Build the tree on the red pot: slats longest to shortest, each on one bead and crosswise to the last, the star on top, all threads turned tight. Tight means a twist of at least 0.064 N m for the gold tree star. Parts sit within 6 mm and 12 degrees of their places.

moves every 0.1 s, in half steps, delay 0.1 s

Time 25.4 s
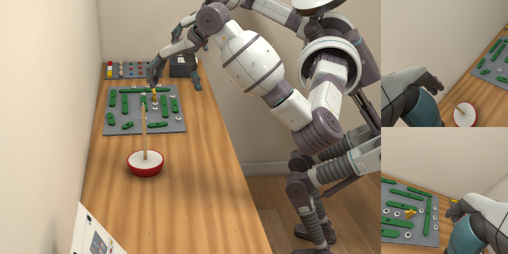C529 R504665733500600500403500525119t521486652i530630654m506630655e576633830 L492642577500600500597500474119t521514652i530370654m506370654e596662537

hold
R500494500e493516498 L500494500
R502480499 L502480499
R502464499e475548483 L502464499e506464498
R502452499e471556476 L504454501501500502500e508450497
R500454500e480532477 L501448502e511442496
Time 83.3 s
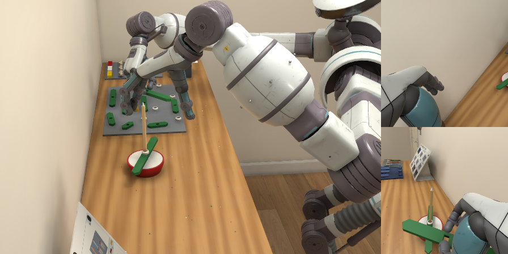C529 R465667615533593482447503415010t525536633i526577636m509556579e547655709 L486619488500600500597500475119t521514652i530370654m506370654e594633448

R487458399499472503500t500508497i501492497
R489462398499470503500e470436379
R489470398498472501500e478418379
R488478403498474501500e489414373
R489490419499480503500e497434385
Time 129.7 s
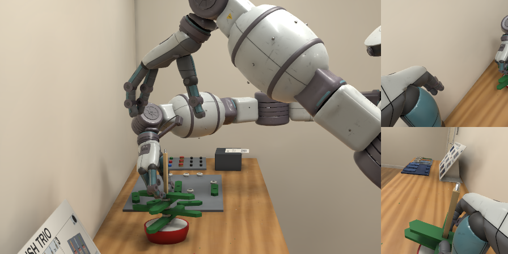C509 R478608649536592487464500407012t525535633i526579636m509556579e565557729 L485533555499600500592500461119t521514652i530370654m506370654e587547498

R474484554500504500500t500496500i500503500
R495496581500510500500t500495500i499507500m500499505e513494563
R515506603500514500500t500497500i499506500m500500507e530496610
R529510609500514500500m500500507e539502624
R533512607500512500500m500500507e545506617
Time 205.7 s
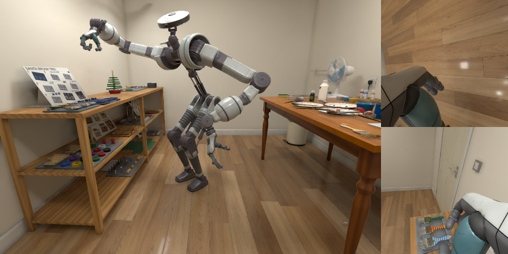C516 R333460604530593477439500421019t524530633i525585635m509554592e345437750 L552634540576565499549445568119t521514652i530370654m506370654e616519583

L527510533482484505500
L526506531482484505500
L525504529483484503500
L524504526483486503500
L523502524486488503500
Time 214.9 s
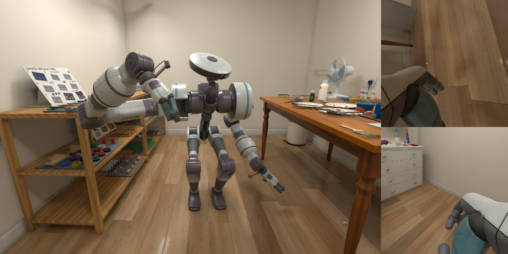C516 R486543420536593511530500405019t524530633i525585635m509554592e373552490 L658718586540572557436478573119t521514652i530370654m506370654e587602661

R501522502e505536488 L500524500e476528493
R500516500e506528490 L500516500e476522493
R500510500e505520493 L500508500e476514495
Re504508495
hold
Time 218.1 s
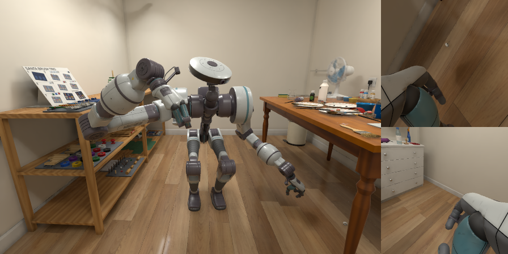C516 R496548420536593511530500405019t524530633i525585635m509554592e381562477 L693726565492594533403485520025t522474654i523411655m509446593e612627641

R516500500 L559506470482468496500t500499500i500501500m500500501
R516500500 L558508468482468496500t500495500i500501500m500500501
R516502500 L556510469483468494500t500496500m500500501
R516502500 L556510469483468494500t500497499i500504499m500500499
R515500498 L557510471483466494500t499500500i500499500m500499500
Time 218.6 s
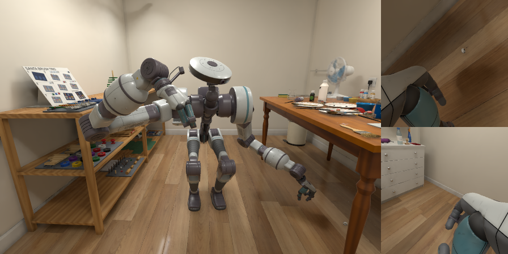C516 R501548420536593511530500405019t524530633i525585635m509554592e383562474 L708728556487598513401488492021t522472653i523414655m509446593e613640628

R515498498 L556510469483466491500t500499500i500501500
R516500500 L555512467484468488500t500494499i500504499m500500498e505540443
R516500500 L557514466484468488500t501489498i501510498m500501496
R516500500 L557514466486468487500t500501500i500498500m500501500
R515500498 L557516466486468487500i499495501m500500502
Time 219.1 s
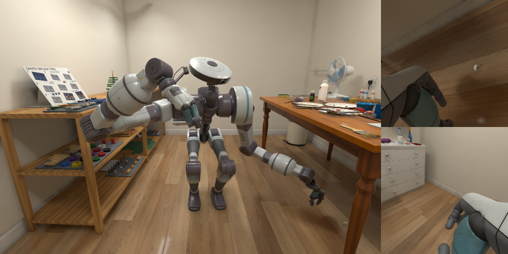C516 R505548420536593511530500405019t524530633i525585635m509554592e386562470 L724731546493600493407491463010t522464652i523420653m509446590e615651611

R515500498 L558516465488468486500
R515500498 L558516465487468484500
R516500500 L557518462489468483500
R514500501 L558520463490466483500
R513500499 L558522461490466483500
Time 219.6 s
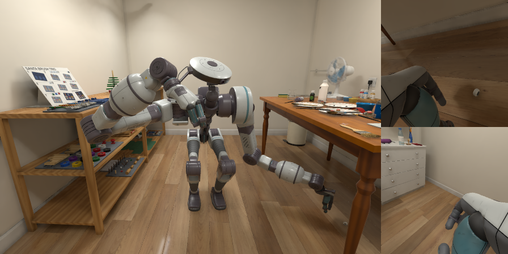C516 R509548420536593511530500405019t524530633i525585635m509554592e389562467 L740736536509598481422495438020t521470653i522414654m509446593e618660589

R513502499 L558522461492468482500
R513500499 L558522461492468482500e531510412
R513500499 L550520466496472484500
R513500499 L537516472498478488500
R509500500 L523508483500488491500
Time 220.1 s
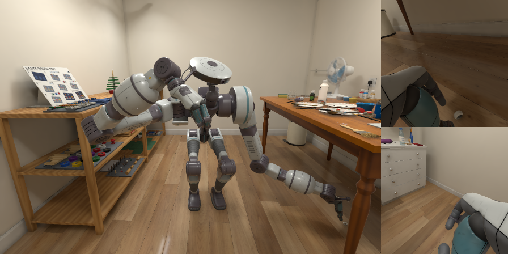C516 R513548420536593511530500405019t524530633i525585635m509554592e392562464 L756741527528594478442498419020t521471653i522414654m509446593e625662568

L510502494500496496500
hold
hold
hold
L500504500500498500500
L502508499
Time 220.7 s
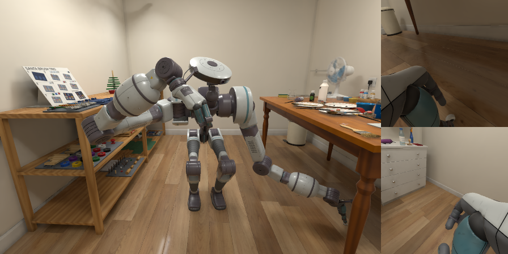C516 R513548420536593511530500405019t524530633i525585635m509554592e392562464 L758742525531593479445500417020t521471653i522414654m509446593e626662566

L503510498500498500500
L505510497502496499500
L503510498
L503508498500498500500
L504508500500498500500
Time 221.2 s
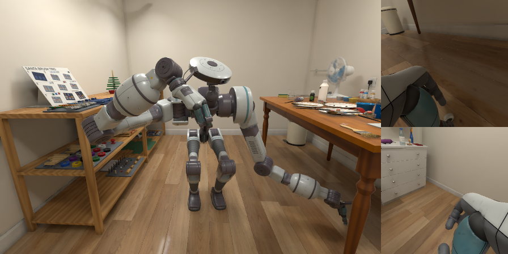C516 R513548420536593511530500405019t524530633i525585635m509554592e392562464 L759744525532593480447500415020t521471653i522414654m509446593e628662563

L506508499500496500500
L503510498
L503510498500498500500
L500512500
L502510499
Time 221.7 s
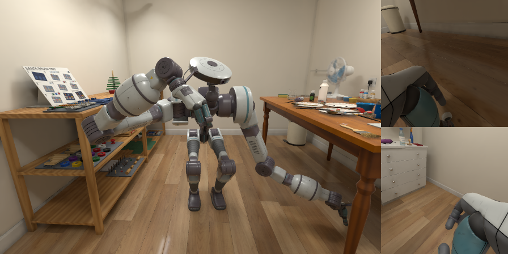C516 R513548420536593511530500405019t524530633i525585635m509554592e392562464 L760747525532593481449500414020t521471653i522414654m509446593e630661560

L500510500
L500510500
L500510500
L500510500
L500510500
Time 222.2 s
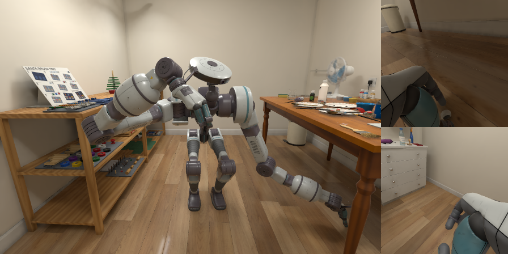C516 R513548420536593511530500405019t524530633i525585635m509554592e392562464 L760750525532593481449500414020t521471653i522414654m509446593e630661559

L500510500
L500508500
L500500500
Lt500500501
hold
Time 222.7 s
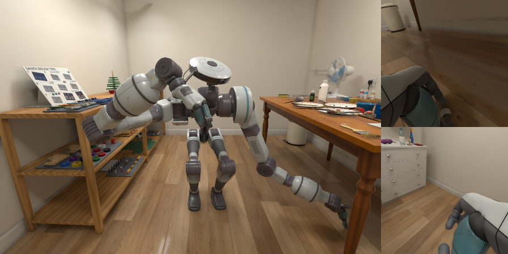C516 R513548420536593511530500405019t524530633i525585635m509554592e392562464 L760751525532593480449500414020t522470653i522414654m509446593e631661559

hold
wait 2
L499500498502498499500t500497500
L498498497t500494500i500503501
Lt500494500
Lt500494499i501505500
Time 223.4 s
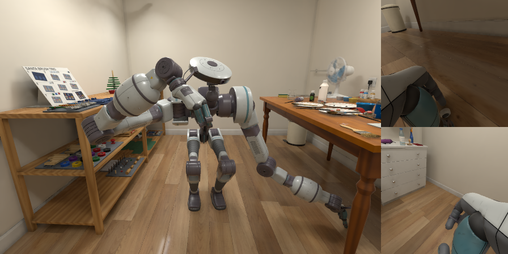C516 R513548420536593511530500405019t524530633i525585635m509554592e392562464 L760751524532593481449500414017t521468654i522414655m509446593e630661558

L500500500t500495500i501507500
Lt500495500i501507500
Li501506500
Lt500495500i501506500
Lt500495500i501506500
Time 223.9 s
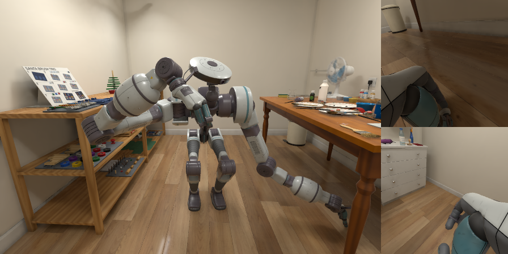C516 R513548420536593511530500405019t524530633i525585635m509554592e392562464 L760751524533593482449501414004t522460654i524424655m509446593e630661558

Lt500495500i500506500
Lt500495500i501506500
Lt500495500i501506500
Lt500499499i501503499
Lt500495498i500506497m500500499
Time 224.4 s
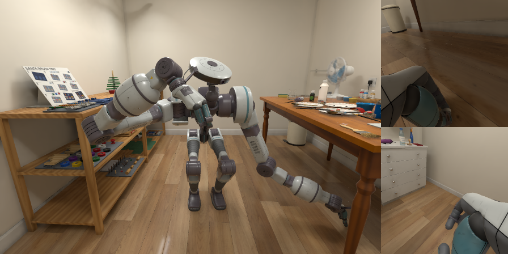C516 R513548420536593511530500405019t524530633i525585635m509554592e392562464 L760751524533593482449501414000t521454654i525430656m509446593e630661558

Lt501491497i501509496m500500496
L500498500t501488496i501510496
L497488502m500500496
L495478503m500500496
L493470504m500500496
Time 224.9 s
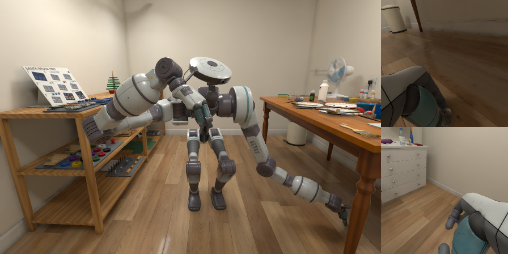C516 R513548420536593511530500405019t524530633i525585635m509554592e392562464 L759749525533593482450501414000t521453653i525432655m509446588e629662560

L492466502t502491497m500500496
L493468504
L495472503m500500496
L497484502
Lm500500496
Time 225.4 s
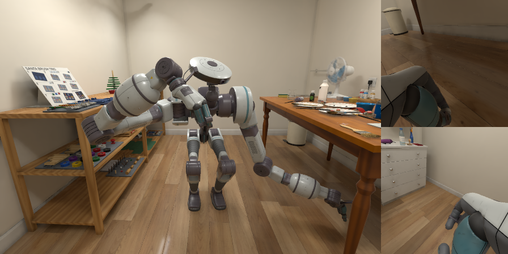C516 R513548420536593511530500405019t524530633i525585635m509554592e392562464 L758741525533593482450501414000t521453653i525432654m509446583e626663563

hold
Lm500499498
L498500501
L491498509502508503500
L486494519502516508500
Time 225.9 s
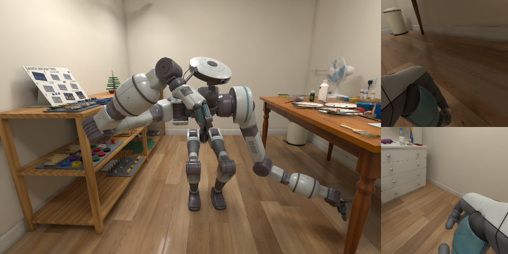C516 R513548420536593511530500405019t524530633i525585635m509554592e392562464 L757741525532593481449501414000t521453653i525432654m509445579e626663563

L478490530501524511500
L470490537503532514500
L465490540506536515500
L464488538505536513500
L461488537505534513500
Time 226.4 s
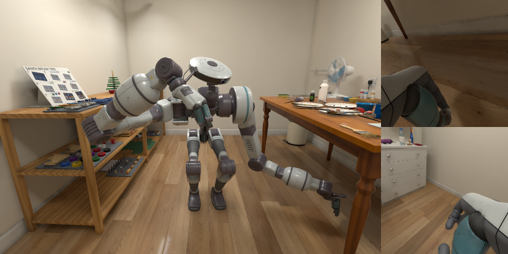C516 R513548420536593511530500405019t524530633i525585635m509554592e392562464 L748738535515597480426497432000t521453653i525433654m509445579e621661584

L460488538508534514500e495472590
L459488537508536514500t503490497
L459488537508536514500
L456488536508536514500
L455488534509536511500
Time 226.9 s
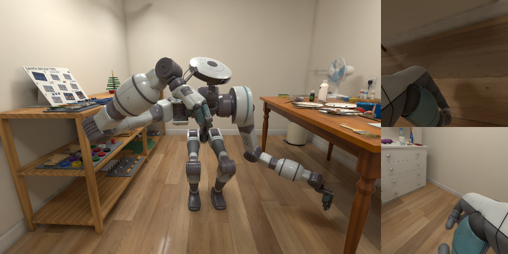C516 R513548420536593511530500405019t524530633i525585635m509554592e392562464 L737735544500599485411493456000t522453653i525433654m509445579e620654602

L453488535509536511500
L450490534510536513500
L450488534510536510500
L448488534510536510500
L445488533510536510500
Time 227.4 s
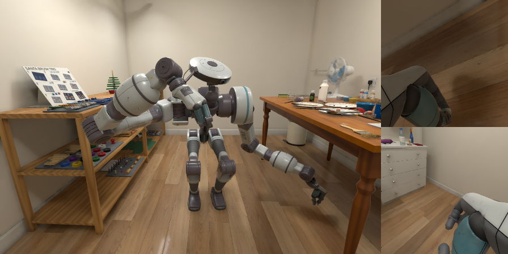C516 R513548420536593511530500405019t524530633i525585635m509554592e392562464 L724732554488599498402488486000t522453653i525433654m509445579e619643621

L444488531509536509500
L440488531511536508500
L438488532511534508500
L434490530511534508500e505436554
L432490531511536508500e506434552
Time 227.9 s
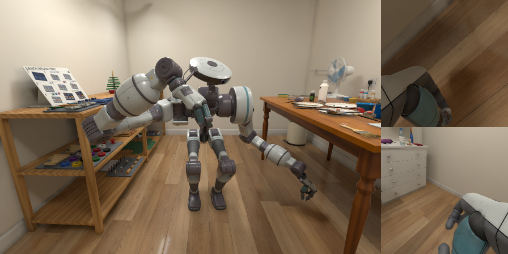C516 R513548420536593511530500405019t524530633i525585635m509554592e392562464 L706729564484597515404481520000t522453653i525433654m509445579e618626641

L429488528511536508500
L424488528511536508500
L422488528511536508500
L419488527510534506500
L413486525510534506500
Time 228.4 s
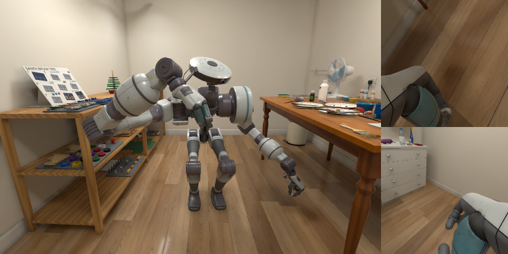C516 R513548420536593511530500405019t524530633i525585635m509554592e392562464 L689726571487595530415474545000t522453653i525433654m509445579e617613650

L409486525510536506500
L405488523510536506500
L400488521511534508500
L396486519511532508500
L395486517511532508500
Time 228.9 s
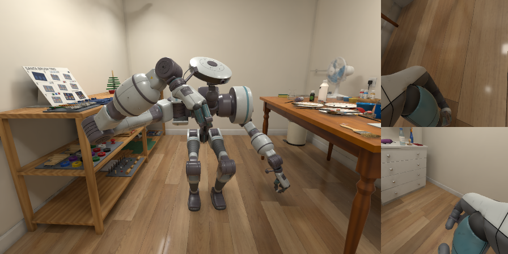C516 R513548420536593511530500405019t524530633i525585635m509554592e392562464 L664722578495590542435465567000t522453653i525433654m509445579e613598659

L395488517510530506500
L399490515508528507500e489462517
L415490511508522507500
L439492506507516505500
L467496502504510503500
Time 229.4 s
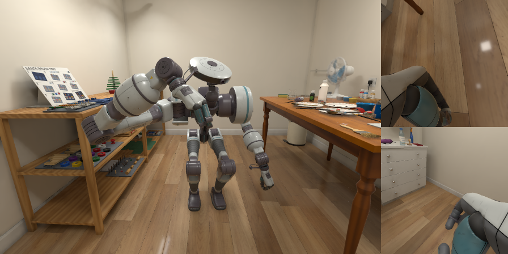C516 R513548420536593511530500405019t524530633i525585635m509554592e392562464 L638718582503586550455456578000t522453653i525433654m509445579e608589664

hold
hold
hold
R500498500
R500494500 L501494502
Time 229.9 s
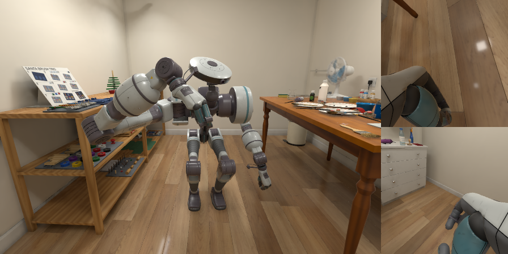C516 R513548420536593511530500405019t524530633i525585635m509554592e392562464 L636718583504586551457455579000t522453653i525433654m509445579e608588665

R500486500e510502494 L501486502e495490503
R500478500e512500493 L500480500e491486505
R501472502e511488496 L500472500e494482506
R499464503e511480499 L500464500e495474507
R501454502e512470500 L500458500e496468509
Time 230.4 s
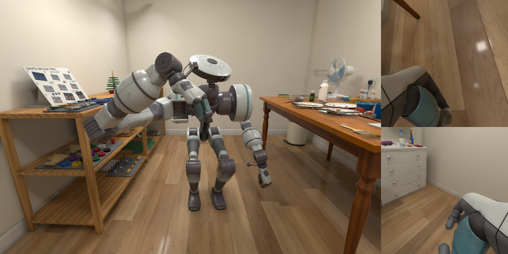C516 R513542420536593511530500405019t524530633i525585635m509554592e395561462 L636713583504586551457455579000t522453653i525433654m509445579e607585666

R501448502e512464500 L499452498498500501500e496466509
R500442500e513458499 L501446497e497462511
R498442501e512458500 L499444498e499462510
R501454502e507462505 L499454498e500468509
R501458502498500501500e507462508 L502458499e499470507
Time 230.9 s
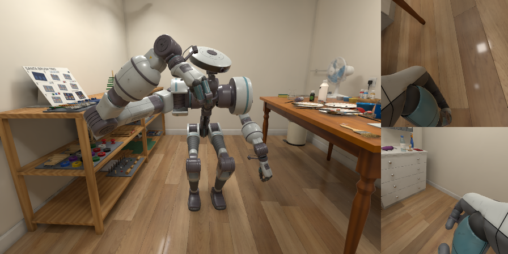C516 R513527420536593511530500405019t524530633i525585635m509554592e398551462 L636699583503586550457456579000t522453653i525433654m509445579e606575668

R500456500e504458511 L502458499e498470508
R500452500e502456512 L500456500e498470508
R500454500e502456512 L499456498e499470507
R500454500e504456511 L499454498e499468507
R500454500e504456511 L500454500e499468507
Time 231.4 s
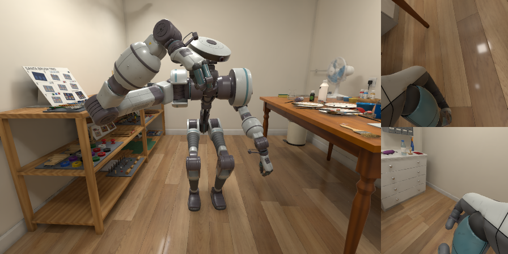C516 R513515420535593511530499405019t524530633i525585635m509554592e399539465 L636687582503586550457456579000t522453653i525433654m509445579e606567670

R500454500e504458511 L500454500e498466508
R500454500e504456511 L500454500e499466507
R500454500e504456511 L500454500e499466507
R500458500e502456512 L502458499e498468505
R500456500e502456512 L501456497e498468505
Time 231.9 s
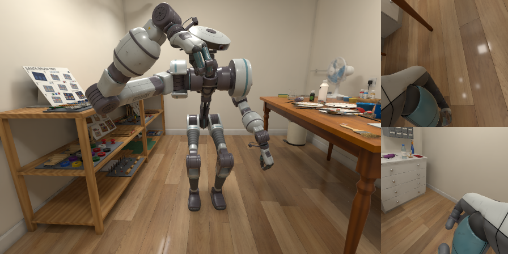C516 R513503420535593511530499405019t524530633i525585635m509554592e401527468 L636674582503586550457456579000t522453653i525433654m509445579e605558672

R500456500e503456510 L499454498e498466505
R500454500e503456510 L498454501e498466508
R500460500e503460510 L500460500e498468505
R499456498e505460509 L500456500e498466505
R501454497e504458507 L500454500e498466505
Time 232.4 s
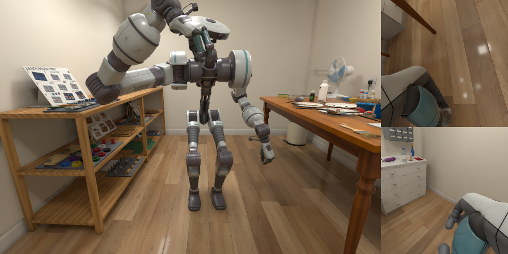C516 R513491420535593511530499405019t524530633i525585635m509554592e402516471 L636663582503586550457456579000t522453653i525433654m509445579e605549674

R500460500e504460507 L500458500e498468505
R500464500e504464507 L500462500e497470504
R500458500e506462506 L500458500e497468504
R502456499e506460506 L501456502e498466505
R500456500e505460504 L501456502e498464505
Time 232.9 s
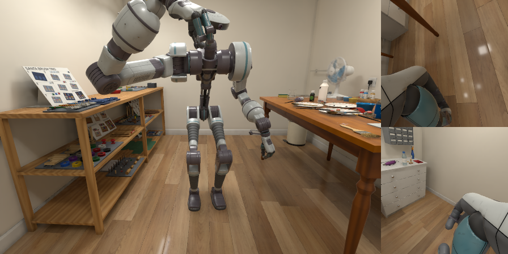C516 R513478420535593511530499405019t524530633i525585635m509554592e404503473 L636650582503586550457456579000t522453653i525433654m509445579e604538676

R499458498e505462504 L500458500e497466504
R499458498e505462504 L500456500e497466504
R500460500e506464503 L500456500e497466504
R500460500e506466503 L500458500e497468504
R502466499e506468503 L501464502e497470502
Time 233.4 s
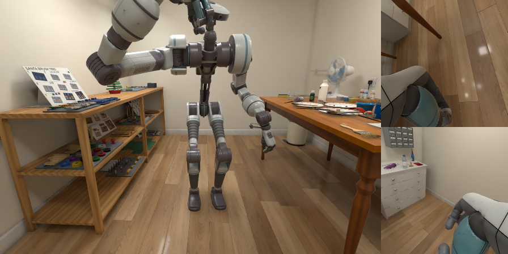C516 R513467420536593510530499405019t524530633i525585635m509554592e405493474 L636638582503586550457456579000t522453653i525433654m509445579e603529677

R502474499e505474504 L499472503e496474500
R499482498502500499500e504484503 L499478503e496482500
R499488498e504494500 L499486503e496490500
Re506502499 L501494502502500499500e497498499
hold
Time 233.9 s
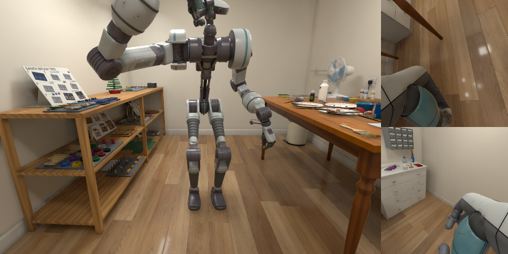C516 R513463420536593511530500405019t524530633i525585635m509554592e406489474 L636633583504586551457455579000t522453653i525433654m509445579e602525677

hold
R500498500
L499498498
hold
B497498495
B490494485
B483489473
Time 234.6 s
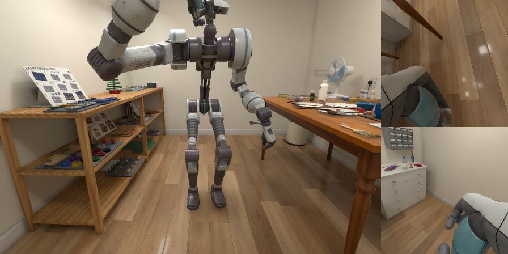C516 R513463420536593511530500404019t524530633i525585635m509554592e406489475 L636633583504586551458455579000t522453653i525433654m509445579e602525677

B476484463
B469480454
B463478445
B459475437
B455473431
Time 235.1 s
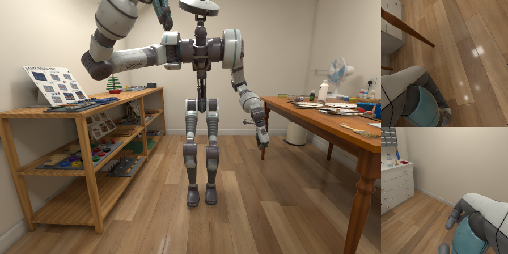C516 R478463437537593506515500401019t524530633i525585635m509554592e381489508 L624633580511586550470455584000t522453653i525433654m509445579e605525679

B451471426
B448470423
B447470420
L501500502 B447470420
B448470421
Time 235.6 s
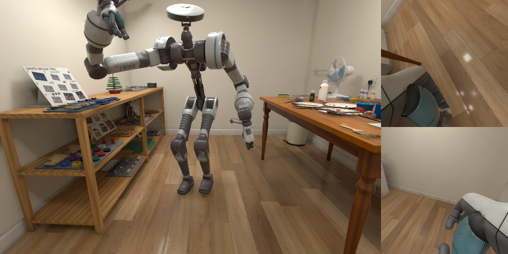C516 R422463484538593495487500401019t524530633i525585635m509554592e348489578 L602633581525586545494455589000t522453653i525433654m509445579e611525681

B449470423
B452471427
B456474433
R503500498 B460476440
B466479447
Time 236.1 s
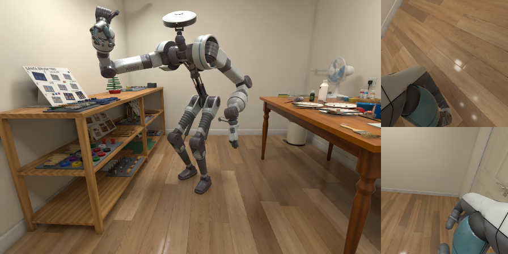C516 R381463545535592485460500408019t524530633i525585635m509554592e336489656 L581633588537586536519455587000t522453653i525433654m509445579e617525681

B472483456
B478486466
L501502497501500502500 B485490477
B492495488
hold
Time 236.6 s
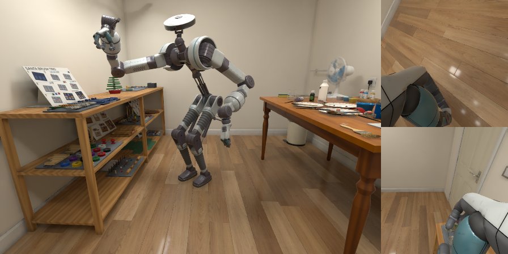C516 R367463582532593479447499415019t524530633i525585635m509554592e339489698 L571633594541586530532455584000t522453653i525433654m509445579e620525681

hold
hold
hold
hold
hold
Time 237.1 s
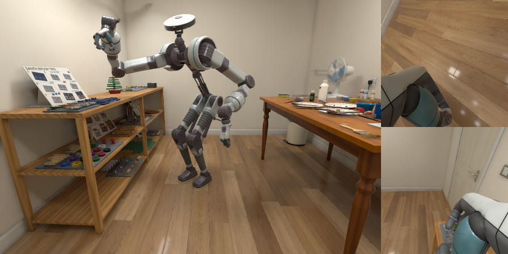C516 R366463583532593480446500416019t524530633i525585635m509554592e339489699 L570633594541586530533455583000t522453653i525433654m509445579e621524681

hold
hold
L487494480497504506500
L470488457495508512500
L457482435492512518500
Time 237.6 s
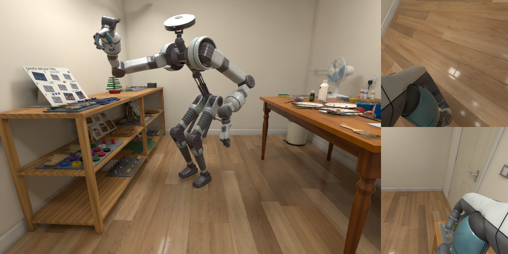C516 R366463583532593480446500416019t524530633i525585635m509554592e339489700 L569633593540587529534457583000t522453653i525433654m509445579e621524680

L446480420490514524500
L441478414491516525500
L440476412492516527500
L442476411492516527500i501508498
L440474412492516527500
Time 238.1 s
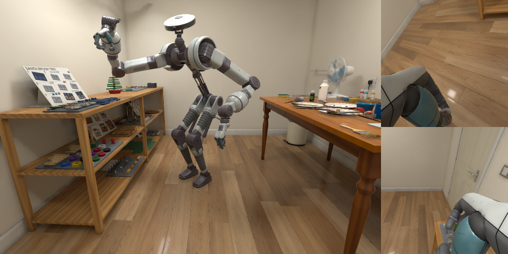C516 R366463583532593480446500416019t524530633i525585635m509554592e339489700 L552627569522596517554473579000t522453653i525433654m509445579e628527657

L438470413493516529500
L437468416495516528500
L436466419497518527500
L435462420497518527500
L433458421498516526500
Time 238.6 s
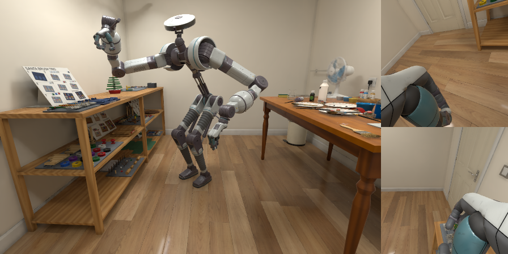C516 R366463583532593480446500416019t524530633i525585635m509554592e339489700 L536620549503599511569490571000t522453653i525432655m509445579e633526634

L433456425500516525500
L432450428500518525500e498470385
L433448432502518524500e492470390
L430444436501516522500e486470393
L428440440502516520500e481478403
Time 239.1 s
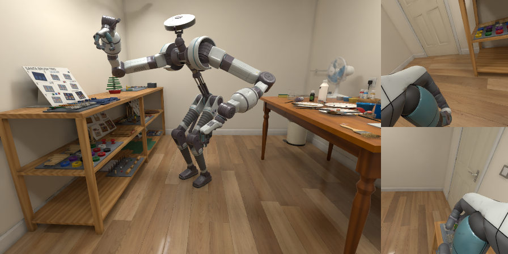C516 R366463583532593480446500416019t524530633i525585635m509554592e339489700 L515605528482597513581508558000t522453653i525432655m509445579e632517597

L428434444503516519500e472492417
L428432449505518518500
L429428455504518516500
L429426459504516516500
L429422466505516513500
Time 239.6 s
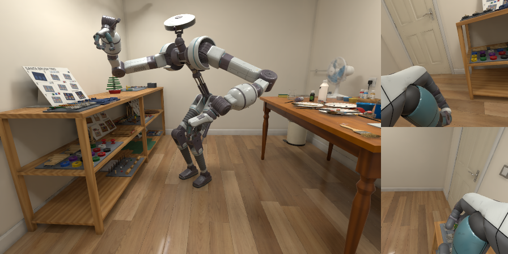C516 R366463583532593480446500416019t524530633i525585635m509554592e339489700 L497589515471594519587518546000t522453653i525432655m509445579e625516580

L429420471506516510500
L429416475505514509500e461484430
L432414481505514509500e462478432
L432412485504514507500e460474433
L434410489503514505500e460470436
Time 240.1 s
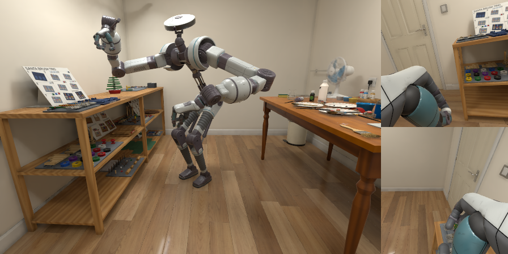C516 R366463583532593480446500416019t524530633i525585635m509554592e339489700 L478567509466590528591524534000t522453653i525432655m509445579e614513561

L435408495503514505500e458466436
L436408501504514503500e459450434
L443416504503512501500e463452442
L452424504503510501500
L454430507503508501500e458520473
